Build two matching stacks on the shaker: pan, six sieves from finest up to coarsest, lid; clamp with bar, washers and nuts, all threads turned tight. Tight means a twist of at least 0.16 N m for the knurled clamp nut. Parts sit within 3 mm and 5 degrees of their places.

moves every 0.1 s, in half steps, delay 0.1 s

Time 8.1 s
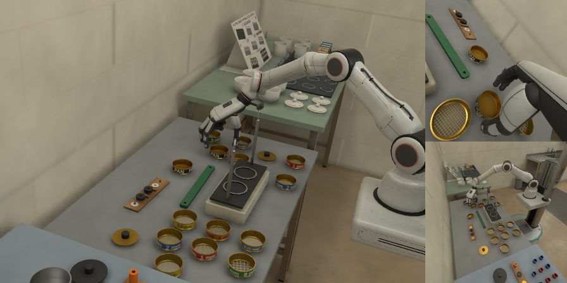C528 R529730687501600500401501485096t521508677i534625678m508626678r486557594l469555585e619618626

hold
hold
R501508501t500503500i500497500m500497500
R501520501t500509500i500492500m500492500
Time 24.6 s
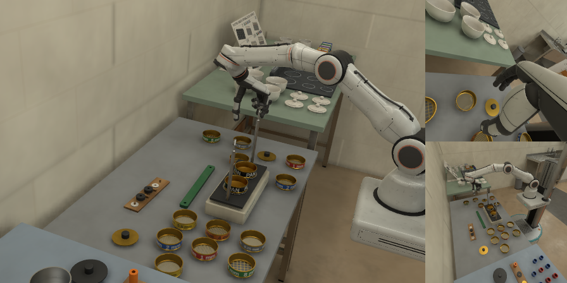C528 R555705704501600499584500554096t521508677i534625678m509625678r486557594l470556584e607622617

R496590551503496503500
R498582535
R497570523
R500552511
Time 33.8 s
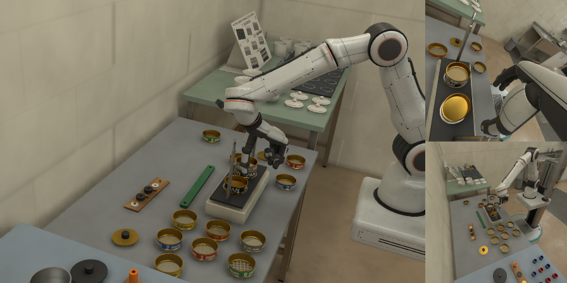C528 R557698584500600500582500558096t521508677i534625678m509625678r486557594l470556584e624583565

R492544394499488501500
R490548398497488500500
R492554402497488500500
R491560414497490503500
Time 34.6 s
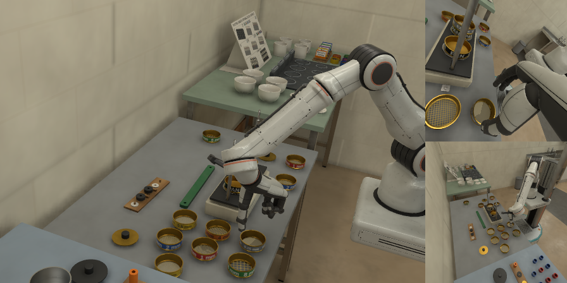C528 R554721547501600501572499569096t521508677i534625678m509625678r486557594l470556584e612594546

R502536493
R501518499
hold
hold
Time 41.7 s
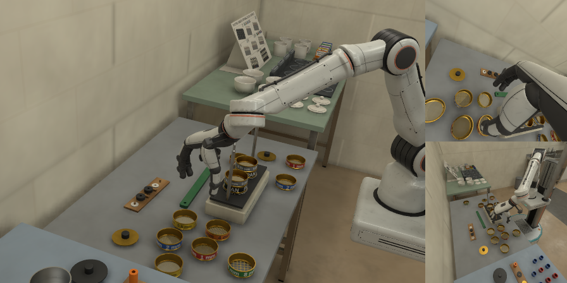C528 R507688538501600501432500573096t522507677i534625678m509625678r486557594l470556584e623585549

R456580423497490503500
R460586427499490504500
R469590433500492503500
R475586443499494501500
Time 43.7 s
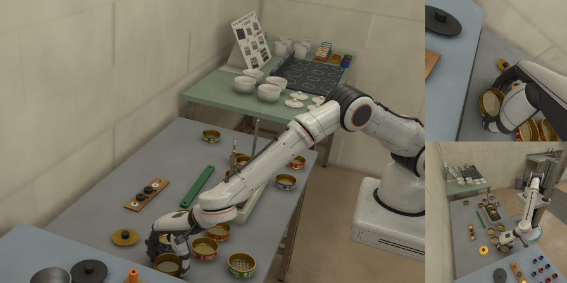C528 R492737509500600500425500566076t522516677i534613678m508613678r486557594l470556584e599617531

Rt501519498i499494499r500500496l501501496
Rt501519498i499492500m500491499r500500496l501501496
Rm500490499r500500496l501501496
Rr500501496
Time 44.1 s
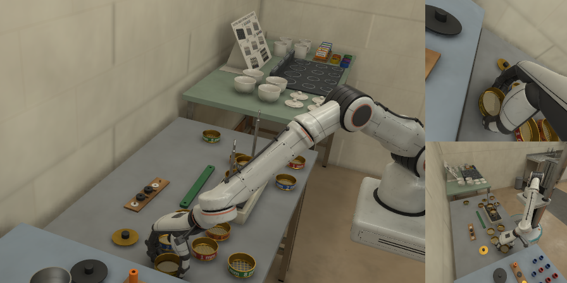C528 R492737509500600500425500566073t522518676i533613678m508613678r486557589l470557580e599617531

R504494501i499491499r500501496l500501497
R506472503r500501496l500501497
R510444504500502500500
R531420517500506500500r499501496l500501497
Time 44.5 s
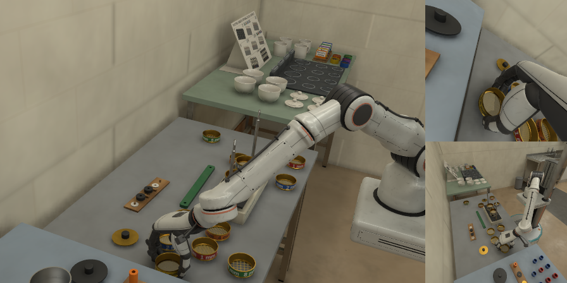C528 R493734510500600500425500566073t522518676i534612678m509613678r486558583l470558575e601613532

R555412531500508500500
R574418542499510499500
R583430548499512499500t500519498r500502499l500501499
R588438557501514499500
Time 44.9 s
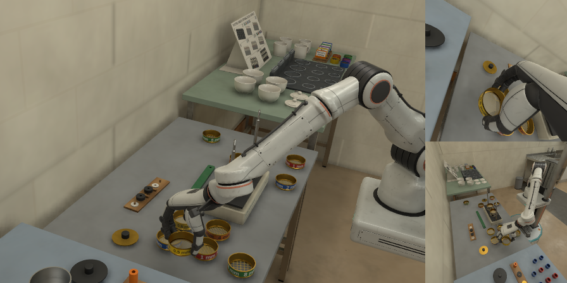C528 R503718515499600500428500570073t522518676i533612678m508613678r486558580l469559573e610600536

R591442559501514499500
R592448564500514497500r499502499
R592452567501514496500
R591454571501514496500
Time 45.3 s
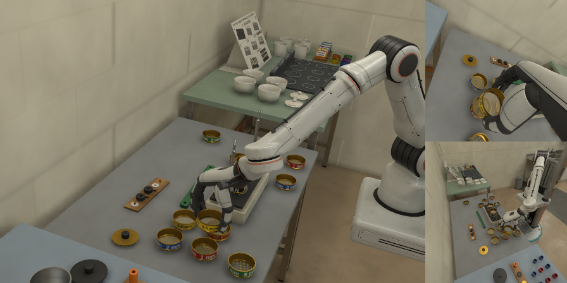C528 R524705530498600499437500578073t521518676i533612678m508613678r486561579l469560572e630582547

R586456575501516496500
R581458580500516497500
R575462586501514499500
R569464594503514497500
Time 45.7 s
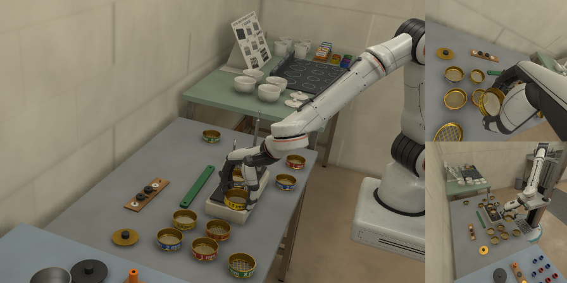C528 R542695546499600499446500584073t521518676i533612678m508613678r485561579l469560572e648574557

R555468600501514496500
R538474608501514496500
R521480616501512499500
R497492617501510499500
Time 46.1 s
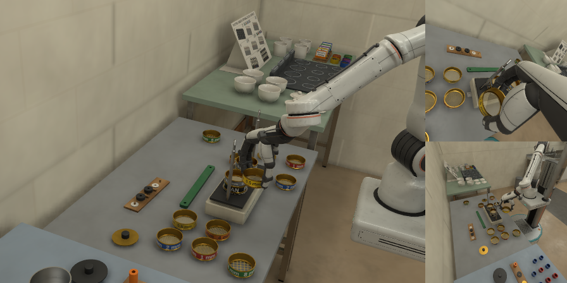C528 R552689568500600499454501589073t521518676i533612678m508613678r485561579l469560572e659571563

R477506614504510499500
R459524601504508499500
R451540584
R457550559
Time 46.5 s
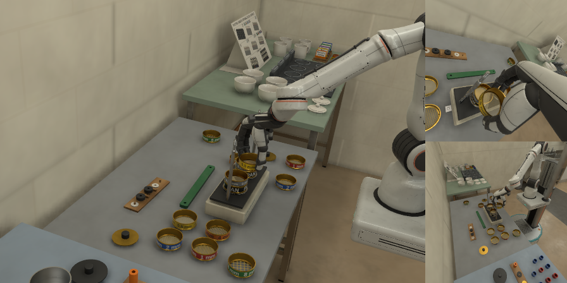C528 R546692591501600499459502591073t521518676i533612678m508613678r485561579l469560572e649573565

R471552536503500503500
R484546518
R496536507
R500520500
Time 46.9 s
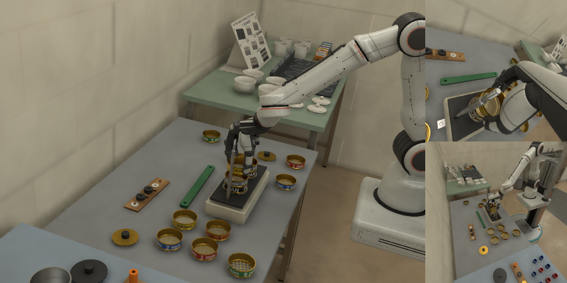C528 R541702598501600499459501591073t521518676i533612678m508613678r485561579l469560572e641575566

Rt502519498
hold
hold
R500504500
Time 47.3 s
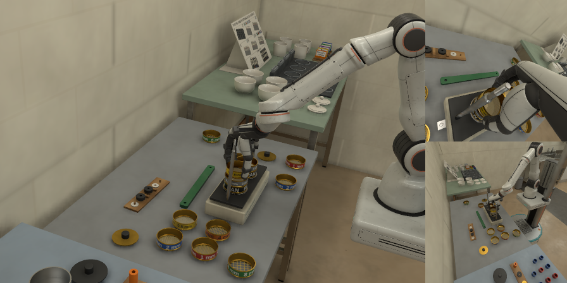C528 R540705598500600500459500591073t522518676i533612678m508613678r485561579l469560572e639576566

R500510500
R501512501
R501508501
hold
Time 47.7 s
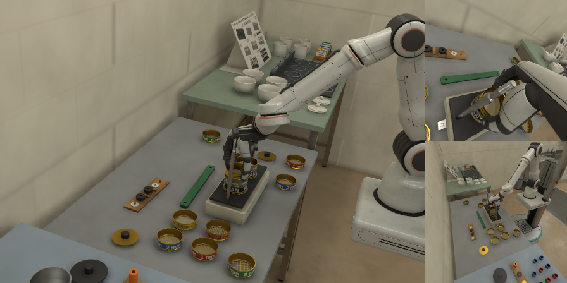C528 R540707598500600500459500591073t522518676i533612678m508613678r485561579l469560572e638577567

hold
R503498500
hold
Rt501514499i499494500m500493499
Rt500505500i500498500m500498500
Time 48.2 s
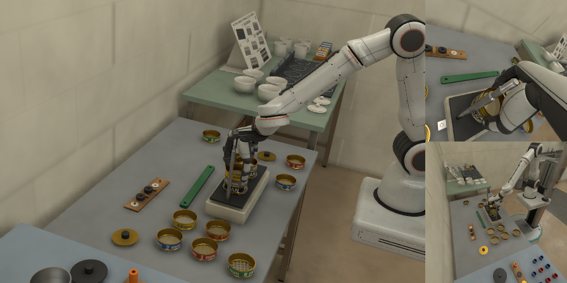C528 R540707598500600500459500591073t522518676i533612678m508613678r485561579l469560572e638577566

Rt500499500i500501500m500501500
R501496501t500499500i500501500m500501500
R501494501t500498500i500502500m500502500
R501490501t500498500i500502500m500502500
R503484500t500495500i500506500m500507500r500499502l500499502
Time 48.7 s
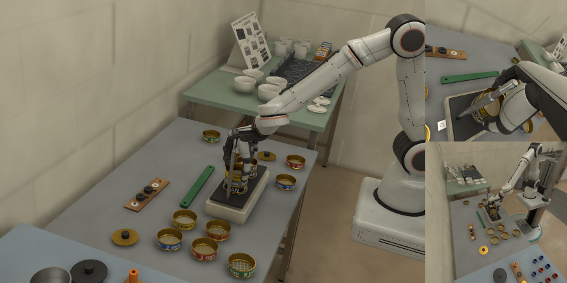C528 R540707598500600500459500591077t522516677i534614678m508615678r485561579l469560572e638576567

R501464501t500491500i500510500m500510500
R494444508t500493500r500497508l500498506
R471432525t500497500r500498505l502497508
R446434536r500498509l501498505
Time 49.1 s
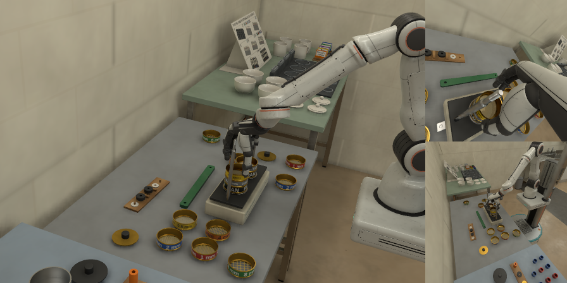C528 R539698599500600500459500591096t522507677i534624678m509624678r486559584l468558576e642575567

R418456524r500499507l501500502
R401484498r500499506l500500502
R402514462r500500503
R415534435l500500502
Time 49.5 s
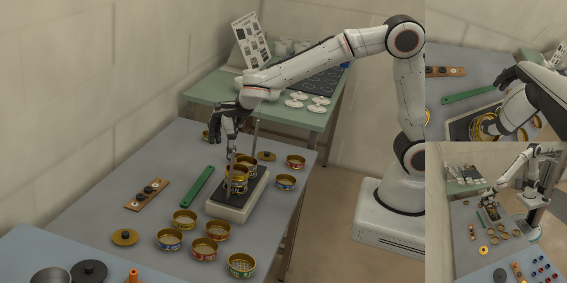C528 R523690603501600499459501591096t522508677i534625678m509625678r486557592l469557580e633579568

R431548420l501500502
R443556413
R456564412
R466572413l501499501
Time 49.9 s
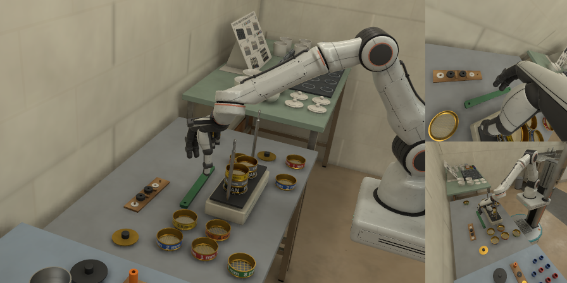C528 R507700587501600500460500591096t522508677i534625678m509625678r486557593l469556583e617588563

R476576423
R486576433
R495570452l500500501
R499562470
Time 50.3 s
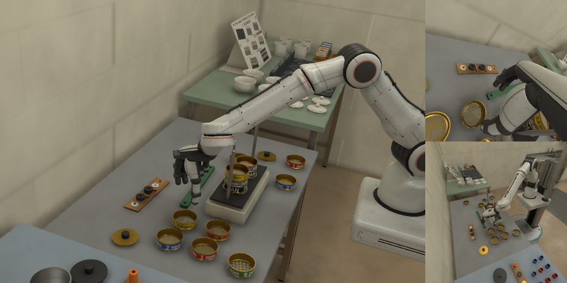C528 R501716570501600500460500591096t522508677i534625678m509625678r486557594l470555584e606598555

R502548484
R503536494
R503516500
hold
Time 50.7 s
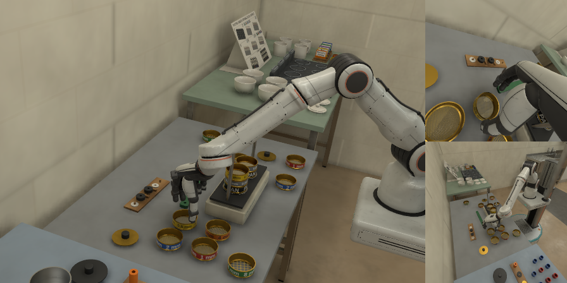C528 R500728565500600500459500591096t522508677i534625678m509625678r486557594l469556585e601604553

hold
hold
R503514503t500503500i500498500m500497500
R503530503t500509500i500492500m500492500
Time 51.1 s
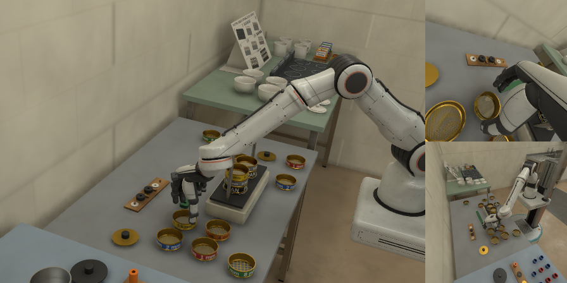C528 R500728565500600500459500591096t522508677i534625678m509625678r486557594l469556585e601603553

R503536503t500512500i500489500m500488500
R501530501t499512500i500489500m500488500
R503522500t500502500i500499500m500498499l501500500
R503512500t500506500i500499500m500498499r500500498l501500498
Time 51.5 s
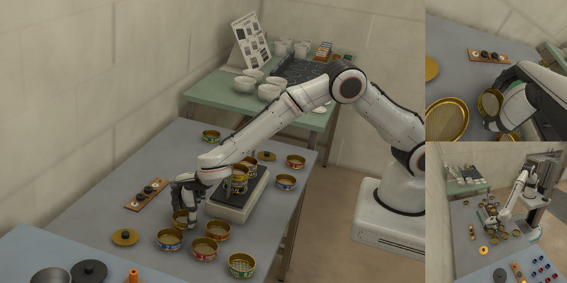C528 R500736565500600500459500591075t522518677i534614678m508614679r486557594l469556585e598607552

Rt501513499i499497499m500495498r500500496l501500496
Rt501516498i499493499m500493498r500500496
Rm500493499r500500496l501501496
R501498501t500517498i500490500m500489499r500500496l501501496
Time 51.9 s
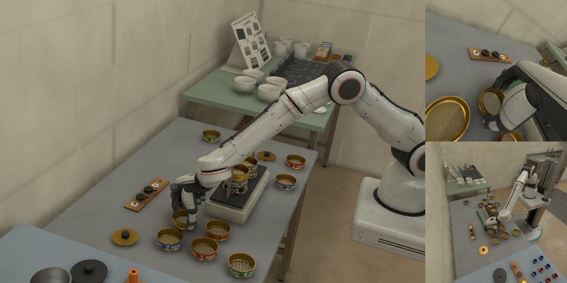C528 R500737565500600500459500591073t522520676i533615678m508615677r486557589l470556581e598608552

Rr500501496
Rr500501496l500501497
R501494501t500518498r500501496l500501497
R503470503500504500500
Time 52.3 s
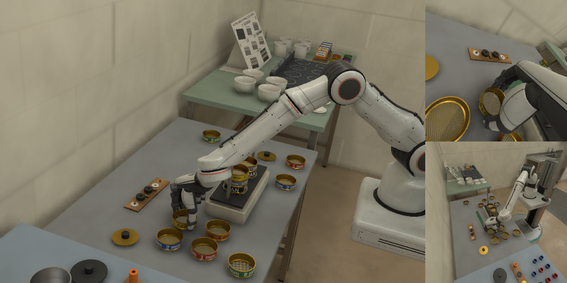C528 R500737565500600500459500591073t522520676i534614678m509614678r486558585l470557577e598608552

R503438509500512500500m500490498r500501496l500501497
R502406525500524500500
R506392547500536500500
R515390564500544500500t501518498r499502498l500501499
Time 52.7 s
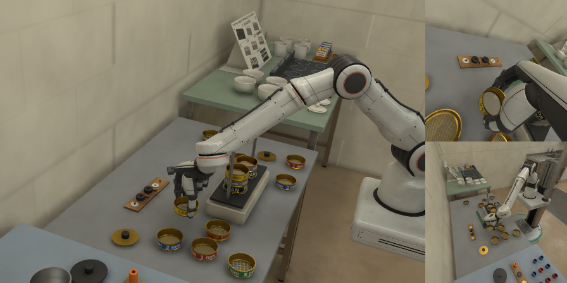C528 R500723569500600500471500596073t521520676i534613678m509614678r486558581l469559573e601604553

R527396574500550500500
R540406578499556499500
R552414580500558497500
R562426582500558497500
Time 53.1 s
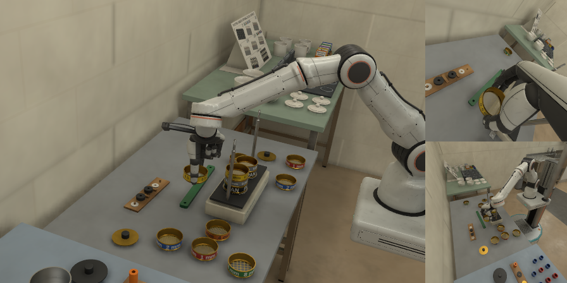C528 R507702585499600499510501599073t522520676i534614678m509614678r486560580l469560573e605598559

R571434585501560499500
R583448586503562497500
R591460585500560497500
R596480582500558497500
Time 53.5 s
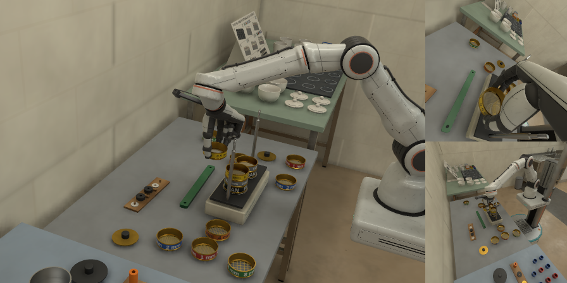C528 R523689603499600500552501585073t522520676i534614678m509614678r486560580l469560573e609594567

R599498579500556497500
R595524572501550496500
R585542562501544496500
R567556546500534497500
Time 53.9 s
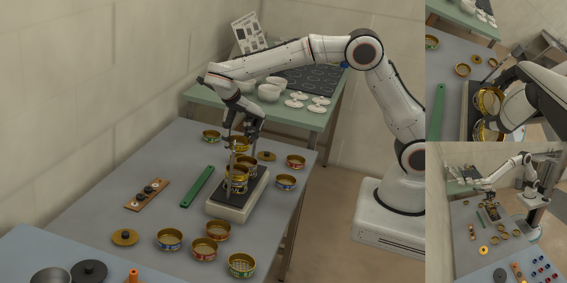C528 R542691619499600500581501559073t522520676i534614678m509614678r486560580l469560573e614590575

R543558530501526499500
R522552515501516499500
R510538504
R503518500501502499500
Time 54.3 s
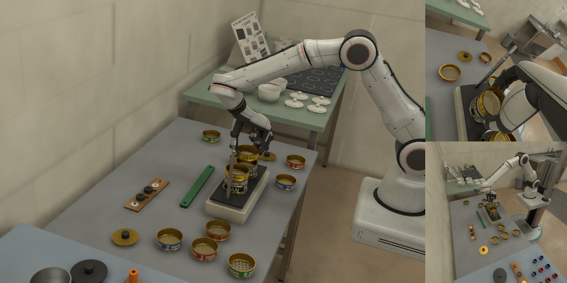C528 R550703624499600500589501545073t522520676i534614678m509614678r486560580l469560573e613592581

R503504500t502518498i498492499r500501499
R503498500500500500500
R503498500
hold
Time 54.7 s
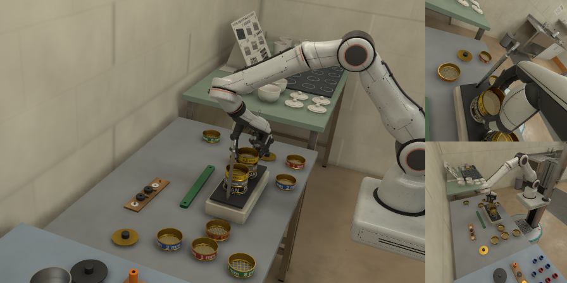C528 R550705624500600500590500544073t522520677i533614678m509614678r486561579l469560572e612594581

R501504499
R501508499
R503510500
R503508500
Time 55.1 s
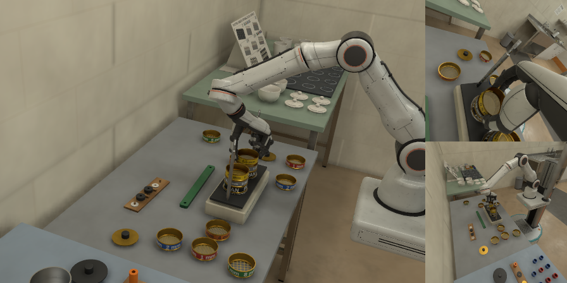C528 R550707624500600500590500544073t523520677i533614678m509614678r486561579l469560572e611594581

hold
hold
hold
Rt500509499i500496499m500495499
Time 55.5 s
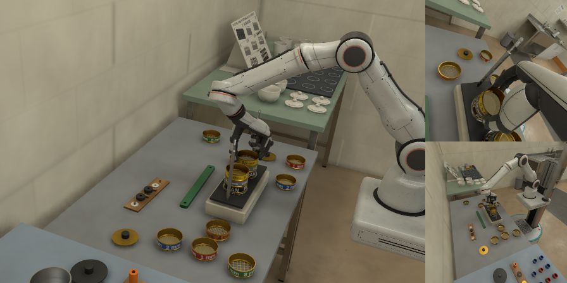C528 R550708624500600500590500544073t523520677i533614678m509614678r486561579l469560572e611594581

R501496501t499500500i500500501m500499500
Rt500499500i500501500m500501500
R503494500t500499500i500502500m500502500
R503490500t500499500i500502500m500502500
R503482500t500498500i500503500m500503500
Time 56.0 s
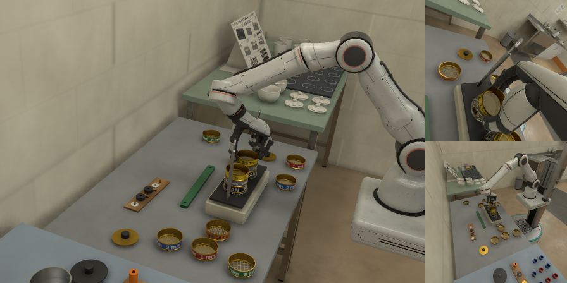C528 R550707624500600500590500544077t522517677i533615678m509616678r486561579l469560572e611594581

R504464501t500492500i500508500m500508500r500500504l501497503
R510444504t500491500i500508500m500508500r500498505l500498504
R536430518t499493500r500497510l501497508
R566430534l500500505
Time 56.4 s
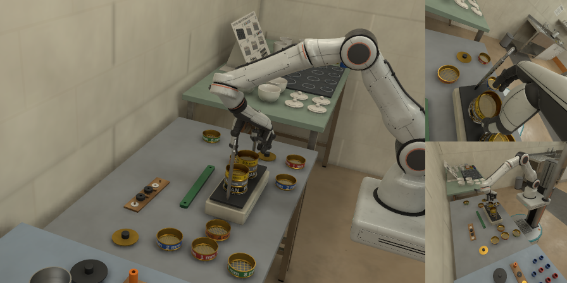C528 R551700625500600500590500545091t522511677i534623678m509623678r486560582l469557575e614591580

R590444547r500500505l501499503
R600468554499502499500r500500503l501500502
R602494562r500500503l501500502
R597514568500502497500r500500503l500500502
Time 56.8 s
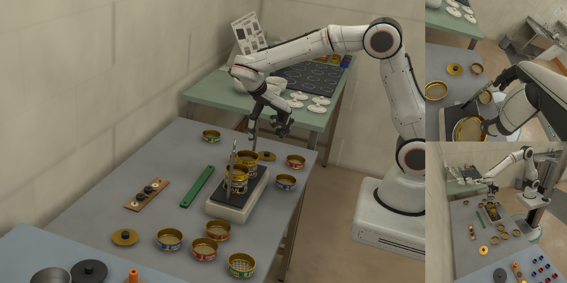C528 R568688634499600500590501544096t521508677i534625679m509625678r486558590l469556580e630582581

R589532575r500500503l500500503
R579542579501504499500
R571552582
R565558584503502497500l501499501
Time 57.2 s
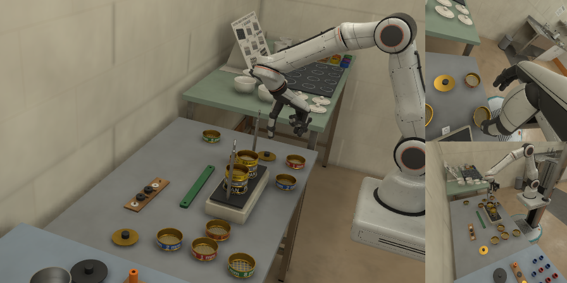C528 R587694650499600499590501543096t521508677i534625679m509625678r486558594l469556584e637579585

R561566583503502497500
R557570582
R550572574503502500500
R544574563
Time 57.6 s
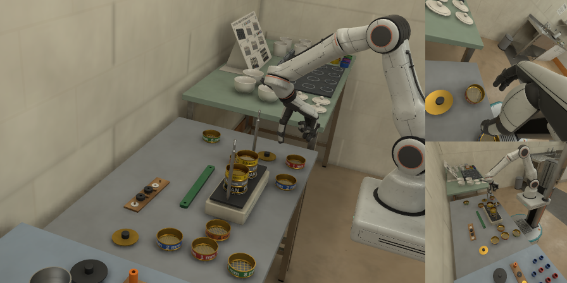C528 R600707668500600499591501542096t521508677i534625679m509625678r486558594l470555585e635583595

R532574544
R521566527503502500500
R511552514
R504538504
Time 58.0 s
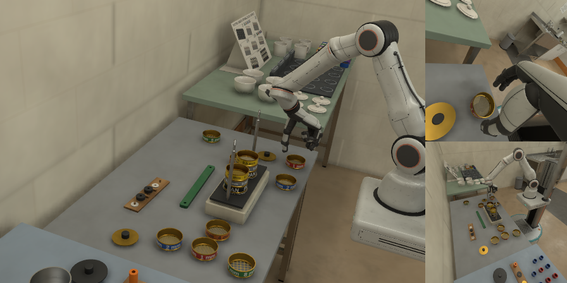C528 R607723679500600499591501541096t521508677i534625679m509625678r486558594l470555585e632590605

R501520499
R501506499
hold
hold
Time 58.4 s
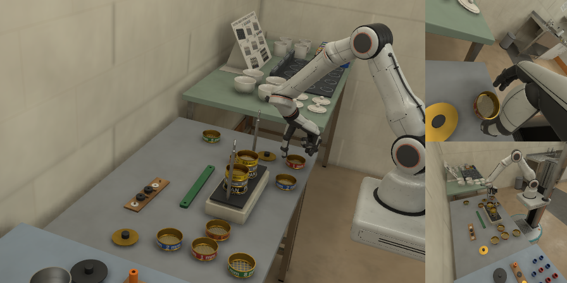C528 R607728680500600500591500540096t521508677i534625679m509625678r486558594l470555585e630592607

R503514500t500503500i500499500m500497500
R503530500t500509500i500494500m500492500
R503538500t500512500i500490500m500488500
R501536499t500511500i500490500m500488500
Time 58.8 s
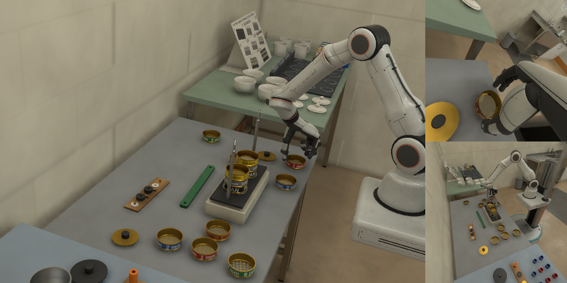C528 R607734680500600500591500540082t521515677i534619679m509617678r486558594l470555585e628595610

R501524499t500503500i500491500m500495500
R501512499t500497500i500495500m501500500
Rt500503500i500499499m500498499r500500499l500500499
R501502499t501512499i499498499m500495498r500500496l500501497
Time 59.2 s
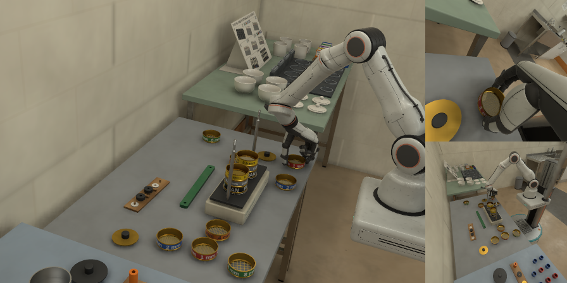C528 R607737680500600500591500540077t521515677i534613679m509614678r486558594l470555585e627596611

Rt501520498i499495499m500491498l501501496
Rr500500496l501501496
Rt501519498i500491499m500490498r500500496l501501496
Rr500500496
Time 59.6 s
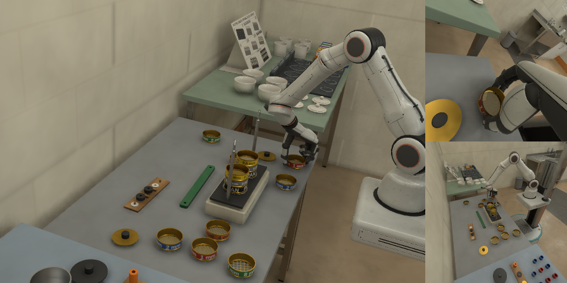C528 R607738680500600500591500540073t522519676i534613678m509613678r486557589l470557580e627597611

R501494499r500500496l501501497
R499468496r500501496l500501497
R494438491
R481412474r499501496l500501497
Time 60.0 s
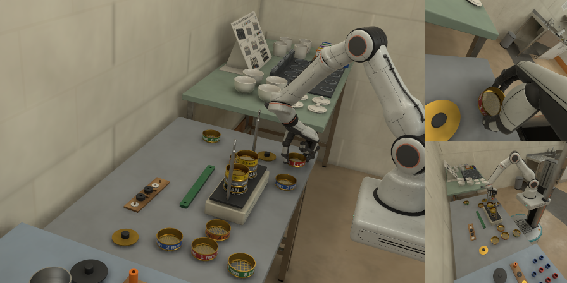C528 R607731680500600500591500540073t522518676i534613678m509613677r486558584l470558576e629593608

R470400454499498499500
R463402436r499501497l500501497
R459408423
R456416414500498500500r500502498
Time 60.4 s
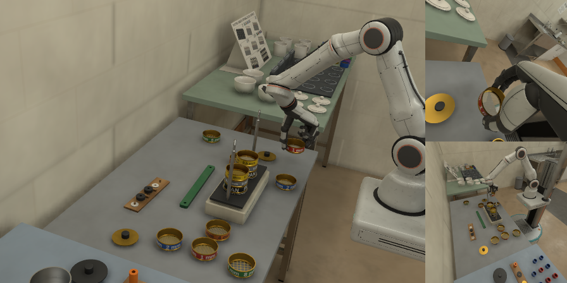C528 R600713669500600500591500541073t522519676i534613678m509613677r486559581l469559573e633586598

R453422412
R448428409
R442434409497498500500
R434440408
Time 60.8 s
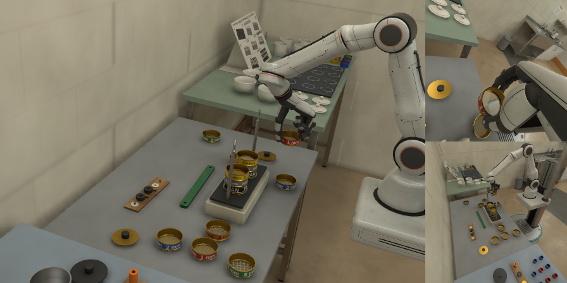C528 R590696650500600501591500542073t522518676i534613678m509613677r486560580l469559572e637579586

R426450413497498500500
R412462418
R402478428497498500500
R398500446
